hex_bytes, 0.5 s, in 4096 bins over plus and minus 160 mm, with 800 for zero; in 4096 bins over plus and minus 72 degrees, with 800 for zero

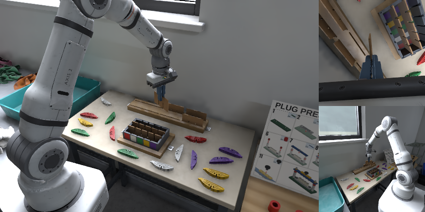R 6 533 840, 1 100 1, -80 1 -60, 2. Base. Camera 688, 0 57 82, 100 0 0

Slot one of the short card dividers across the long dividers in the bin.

82FBAE81F8047F9C02FFF800800800
